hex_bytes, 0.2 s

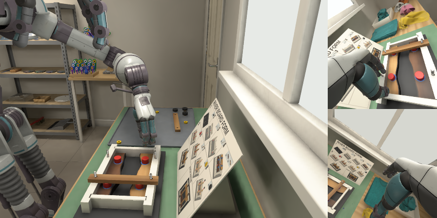R -181 29 421, 0 100 0, 100 0 -5, 119, tips 21 -14 152, 30 130 154, 6 130 155. L -77 431 804, 2 100 -1, -42 2 91, 42, tips 21 -27 153, 34 -89 155, 9 -89 154. Base. Camera 561, 0 36 93, 100 1 0

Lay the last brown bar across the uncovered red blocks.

80080080080080080000080080080080080080080080080066B9A68287EC7F6670A49800800800800800800800800800800800800
